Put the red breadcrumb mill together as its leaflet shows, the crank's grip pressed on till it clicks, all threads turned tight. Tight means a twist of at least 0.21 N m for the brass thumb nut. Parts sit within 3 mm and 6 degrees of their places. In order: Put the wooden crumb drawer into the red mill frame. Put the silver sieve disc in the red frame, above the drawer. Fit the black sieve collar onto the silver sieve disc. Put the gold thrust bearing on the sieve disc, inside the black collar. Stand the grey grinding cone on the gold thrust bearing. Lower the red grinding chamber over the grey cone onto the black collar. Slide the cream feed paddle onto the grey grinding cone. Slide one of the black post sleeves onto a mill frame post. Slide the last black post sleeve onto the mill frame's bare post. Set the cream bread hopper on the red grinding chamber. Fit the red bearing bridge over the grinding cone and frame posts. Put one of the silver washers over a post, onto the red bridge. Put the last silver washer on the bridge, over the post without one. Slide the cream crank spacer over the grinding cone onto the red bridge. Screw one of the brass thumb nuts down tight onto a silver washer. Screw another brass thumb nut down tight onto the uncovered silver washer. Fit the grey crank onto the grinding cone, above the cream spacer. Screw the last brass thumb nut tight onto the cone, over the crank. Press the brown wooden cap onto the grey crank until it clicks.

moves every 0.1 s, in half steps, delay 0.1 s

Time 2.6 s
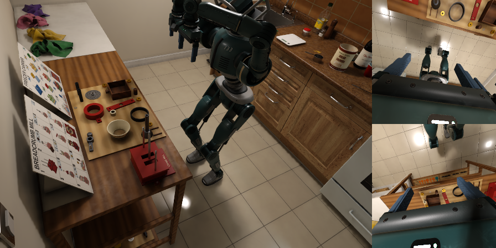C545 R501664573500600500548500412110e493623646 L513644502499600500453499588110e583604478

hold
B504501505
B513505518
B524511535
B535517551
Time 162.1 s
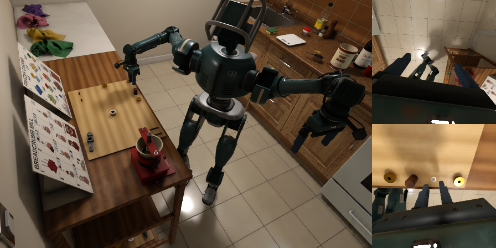C545 R438739565501600499432501574026e495676613 L611644375500600499405499469110e648622432

R500520500e494480500
R500506500500500500500
hold
hold
hold
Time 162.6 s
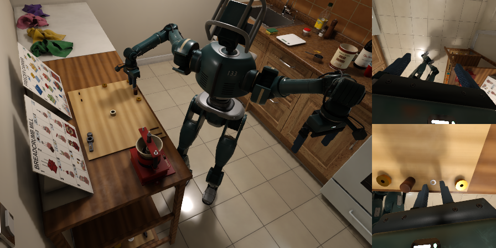C545 R438742565500600499432501573029e493672613 L611644375500600499405499469110e648622432

R500510496
R500520494e488490498
R500522496502500500500e484480498
R500520500e490484500
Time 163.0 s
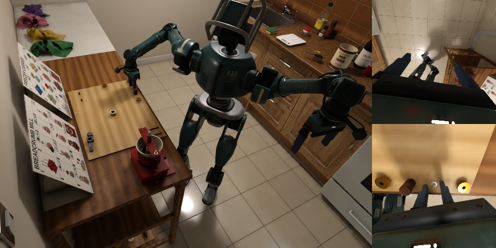C545 R438745564500600499432501573029e492671613 L611644375500600499405499469110e648622432

Re492490498
R500504500
hold
hold
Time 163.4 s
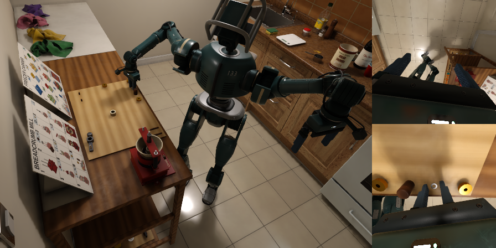C545 R438747564500600500432500573029e490669613 L611644375500600499405499469110e648622432

hold
R500504500e496490500
Re494488500
hold
hold
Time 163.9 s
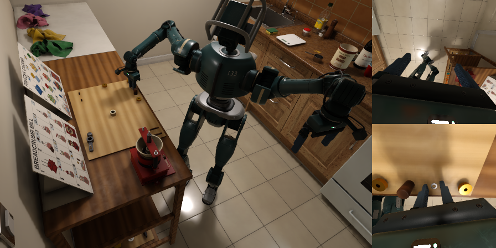C545 R438747564500600500432500573029e489667613 L611645375500600499405499469110e648622432

hold
R500504500500500500471
hold
hold
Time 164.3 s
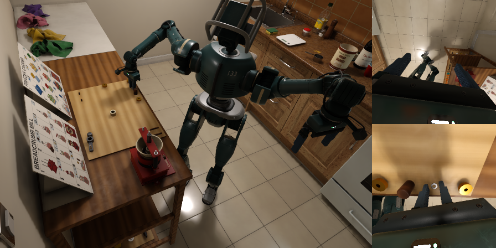C545 R438747564500600500432500573021e489667613 L611644375500600499405499469110e648622432

hold
hold
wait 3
R498490502e496480498
R498474500e496464498
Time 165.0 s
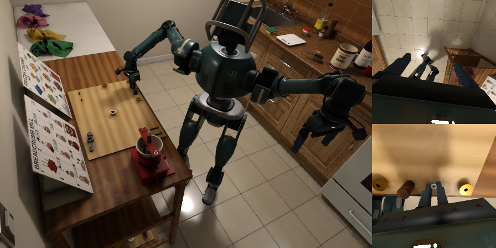C545 R438747564500600500432500573014e490667613 L611644375500600499405499469110e648622432

R500448486
R500428470500502500500
R498426438500504500500
R496436408500504500500
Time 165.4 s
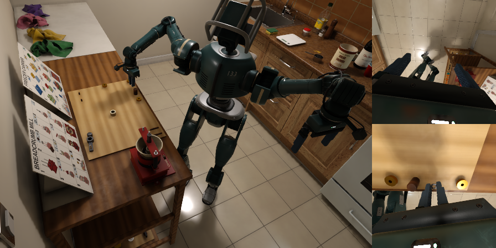C545 R438737561500600500432500574014e489661612 L611644375500600499405499469110e648623432

R495450388500506500500e416508468
R495462380500506500500e400516452
R497466380500506500500e396518440
R499466378498506498500
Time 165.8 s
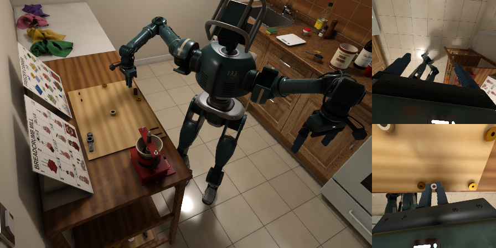C545 R437725539500600500435500576014e472661605 L611644375500600499405499469110e648622432

R503464378498506500500
R507466382500506500500
R513464382500506500500
R517464380498506500500
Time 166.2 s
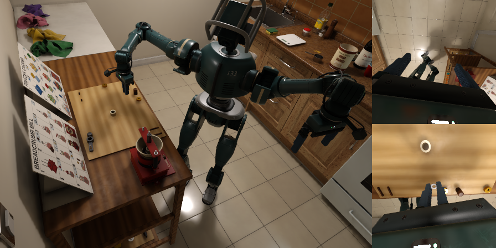C545 R438718514500600500439500579014e451664587 L611644375500600499405499469110e648622432

R523464382498506500500
R529462384500506500500
R533460386500506500500e459500374 Le500500502
R537460388500506500500e471492378
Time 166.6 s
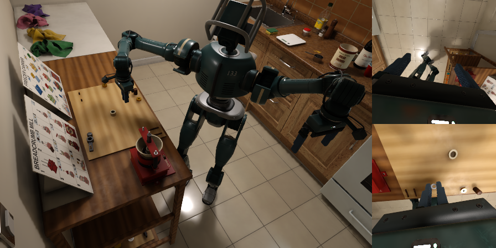C545 R443709488500600500442500582014e437667562 L611644375500600499405499469110e648622432

R544460392500508500500e483488378
R550462392500508500500e495484374
R552462394498506502500
R556460398498506502500
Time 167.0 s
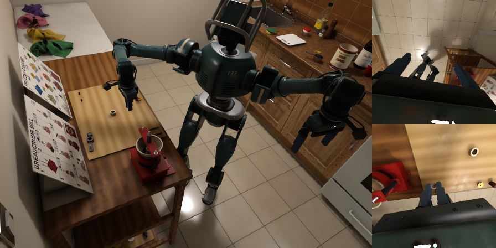C545 R453701465501600501447500585014e433664535 L611644375500600499405499469110e648622432

R562458400498506500500e527460388
R564462404500506500500e536446400
R556478418500506500500e538460414
R544498436498506500500
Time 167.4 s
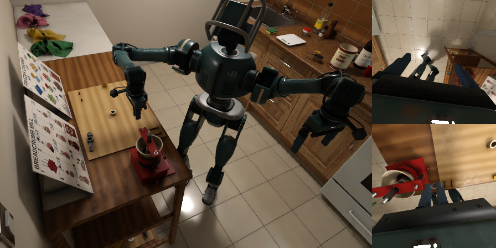C545 R466692443500600501451500587014e439656510 L611644375500600499405499469110e648622432

R524518462
R508526486
R502520500
hold
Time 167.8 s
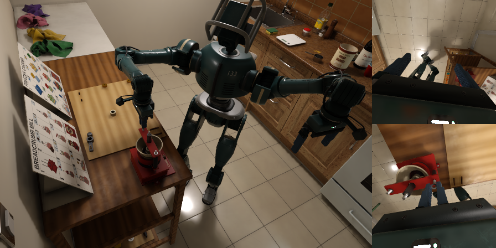C545 R472694434500600500453500588014e443656502 L611644375500600499405499469110e648622432

hold
hold
hold
R498506500
R498512500
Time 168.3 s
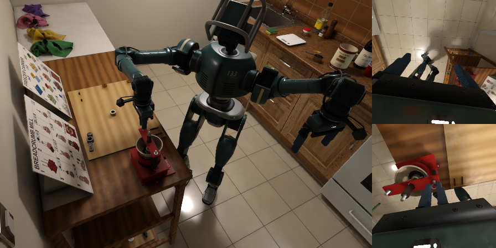C545 R472695434500600500453500588014e443656502 L611644375500600499405499469110e648622432

R498514500
R500512500
hold
R500502500
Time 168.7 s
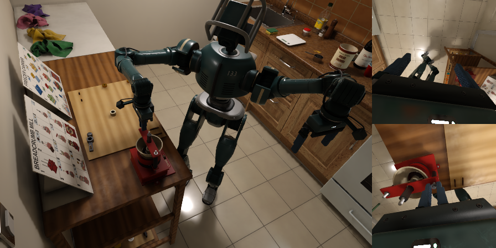C545 R472698434500600500453500588014e442657502 L611644375500600499405499469110e648622432

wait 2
R500508500
R500514500
R500516500
R500514500
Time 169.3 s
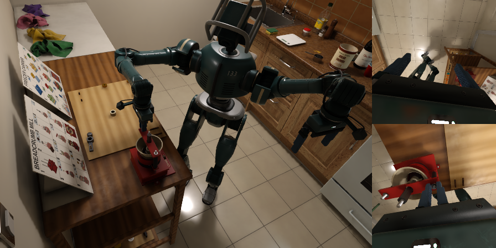C545 R472699434500600500453500588014e442658502 L611644375500600499405499469110e648622432

hold
hold
R500502502500500500512
hold
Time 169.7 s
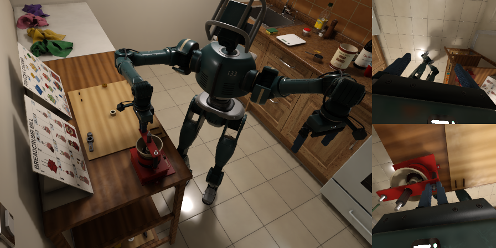C545 R472701434500600500453501588014e442659502 L611644375500600499405499469110e648622432

hold
hold
R500502498
hold
hold
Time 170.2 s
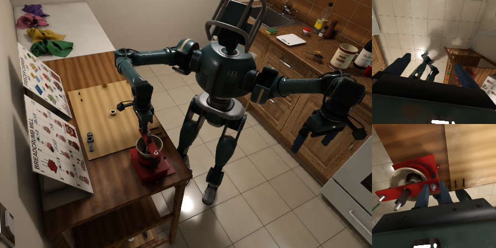C545 R472701435500600499453501588026e442659503 L611644375500600499405499469110e648622432

R500488498
R500472500
R492448510500502502500
R482442524498504504500
R460478552496506508500
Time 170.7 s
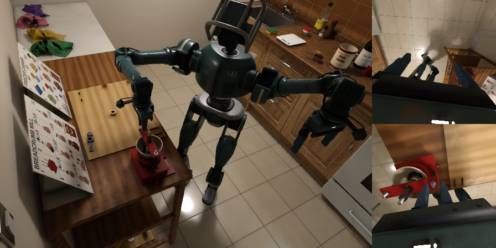C545 R471695435500600500453500589026e442656503 L611645374500600499405499469110e648622432

R438528580494508512500
R428556592492510514500
R430558592492510516500
R432558592494510516500
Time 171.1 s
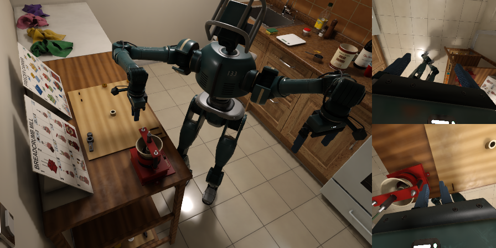C545 R459697450492600495459501591026e436658520 L611644375500600499405499469110e648622432

R430558592496510516508
R430556592496510516500
R430556592496510516500
R432556592496510516500
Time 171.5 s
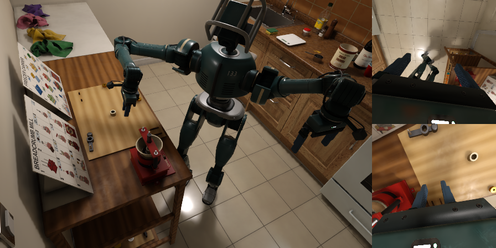C545 R444710470479597492466501594034e433665545 L611644375500600499405499469110e648622432

R430558594494510518507
R430556594494510518500
R432556590496510516500
R446560574498510512500
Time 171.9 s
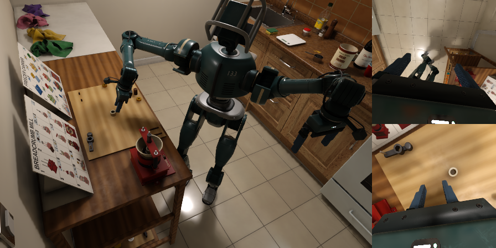C545 R429722489466594489473501596041e440667570 L611644375500600499405499469110e648622432

R462564554498506510509
R480554528
R492538510
R500520500
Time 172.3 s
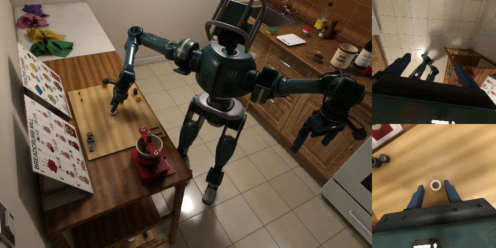C545 R420735501459591490477501597050e445667579 L611644375500600499405499469110e648622432

hold
hold
hold
hold
R500514500
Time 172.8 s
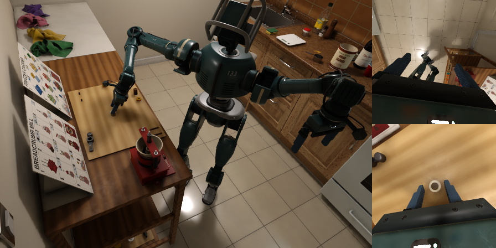C545 R420738501459591490478501597050e445667579 L611644375500600499405499469110e648622432

R500526502
R500530502
R500524500
R500514500
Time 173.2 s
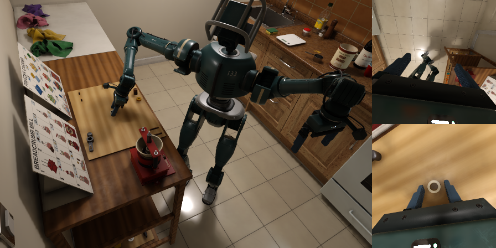C545 R420742501459591490478501597050e444667578 L611644375500600499405499469110e648622432

R500506502
hold
R500500500500500500460
R500500500500500500460
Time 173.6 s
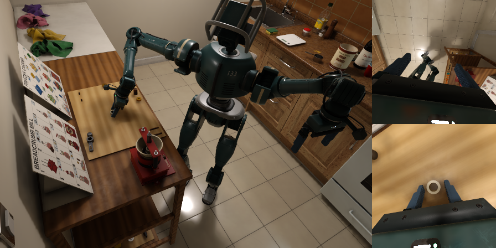C545 R420744502459591490478501597050e444667577 L611644375500600499405499469110e648622432

R500500500500500500460
R500500500500500500464
hold
hold
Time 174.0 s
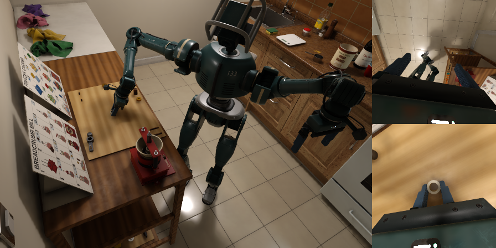C545 R420744501459591490478501597030e444667577 L611644375500600499405499469110e648622432

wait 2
R500486498
R502470496
R510448484
R520434466500498500500
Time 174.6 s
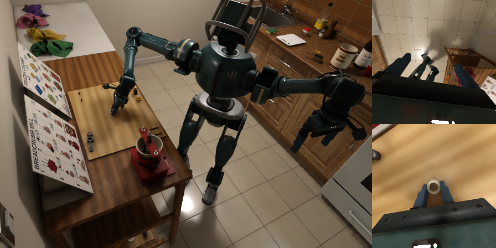C545 R421741501459591490478501597030e444667578 L611644375500600499405499469110e648622432

R536432438500494500500
R548436420502494500500
R556436410502494500500e460502408 Le500500500
R558438408500492500500e464492400
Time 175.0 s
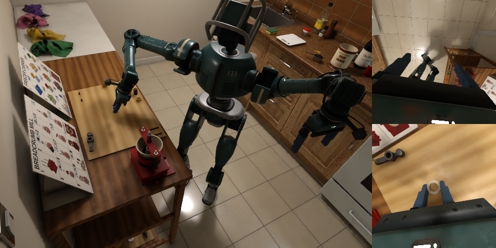C545 R428727490460591489474501597030e440668570 L611644375500600499405499469110e648622432

R558436408500492500500e472484394
R560438410500492500500e479482388
R560436410500492500500e487476390
R560438410500492500500
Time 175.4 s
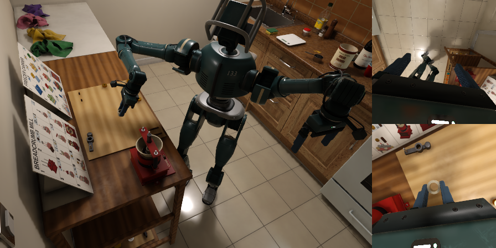C545 R441713470460591487469500595030e434665547 L611644375500600499405499469110e648622432

R560436412500492500500
R562436414500492500500
R564436414498492500500
R564436414498492500500e536448404
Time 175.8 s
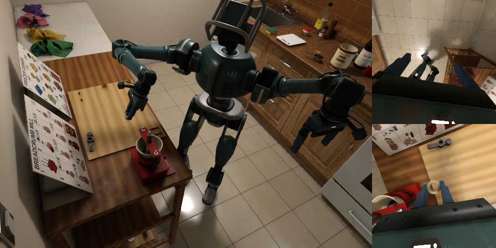C545 R454699452461591485463500593030e435659522 L611644375500600499405499469110e648622432

R564436414500492500500e546436410
R564434416500492500500e556424420
R564438416498492500500e560438426
R562446420498492500500e562458428
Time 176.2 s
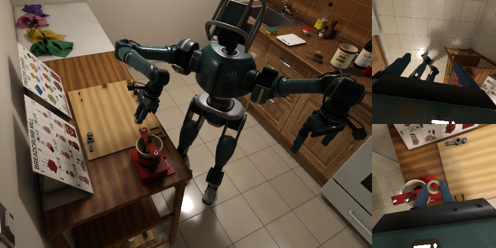C545 R468685433462591483458499591030e445646503 L611644375500600499405499469110e648622432

R552490436500492500500
R536530456498494500500
R516546478
R504536494
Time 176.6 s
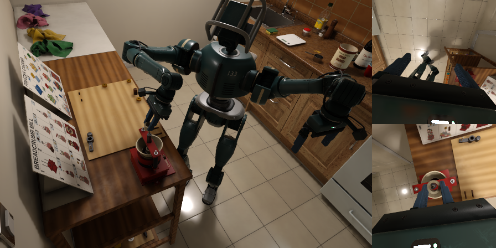C545 R479682420463591481453500588030e455642490 L611645374500600499405499469110e648622432

R500520500
R500506500
hold
hold
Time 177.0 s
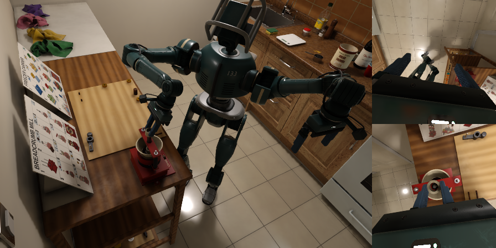C545 R480687419463591480453500588030e455644489 L611644375500600499405499469110e648622432

hold
R502504502
R502508502
R500510502
R500510500
R500506500
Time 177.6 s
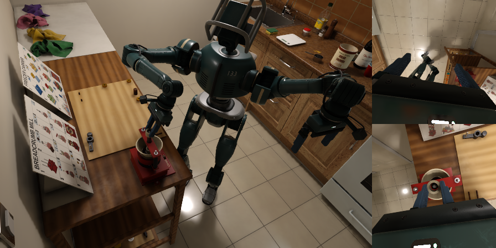C545 R480688419463591480453500588030e455645489 L611644375500600499405499469110e648622432

hold
hold
R500514500
R500528500
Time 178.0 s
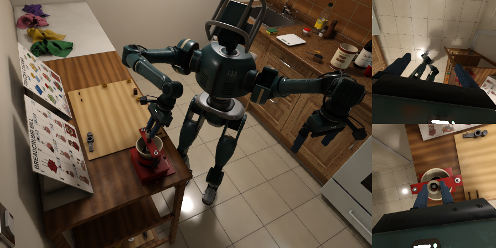C545 R480689419463591480453500588030e454645489 L611644375500600499405499469110e648622432

R500538500
R500538500
R500530500
R500520500
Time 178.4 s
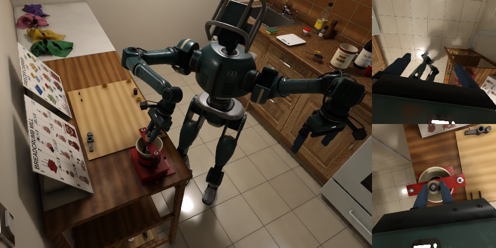C545 R480696419463591480453500588030e454649488 L611644375500600499405499469110e648622432

hold
hold
hold
R500504500500500500513
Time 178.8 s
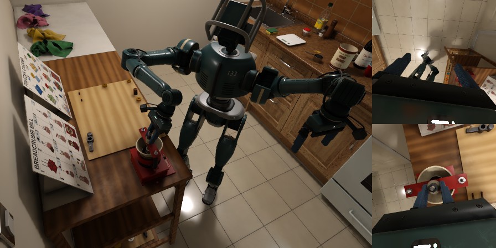C545 R480698419463591480453501588030e453650488 L611644375500600499405499469110e648622432

hold
hold
hold
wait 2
R504484502
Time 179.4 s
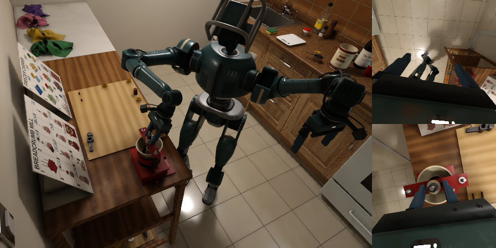C545 R480699419463591480453501588043e453650488 L611644375500600499405499469110e648622432

R510468506
R518440508
R518422512
R494420522502498496500
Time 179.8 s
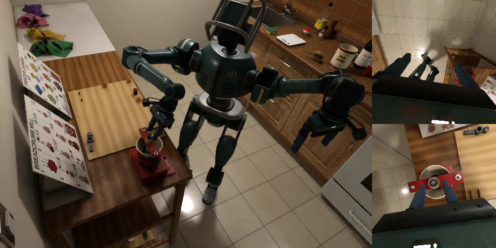C545 R482690420463591480453501588043e454647488 L611644375500600499405499469110e648622432

R462440532506496492500
R430494544508494490500
R416546558508492488500
R418570570508490486500e436544592
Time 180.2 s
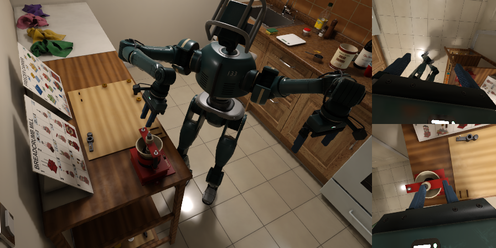C545 R473683428469593482450500587043e449644496 L611644375500600499405499469110e648622432

R426570578508490486500e444542600
R436568588508492488500
R442566598508492490500
R454562604508492490500
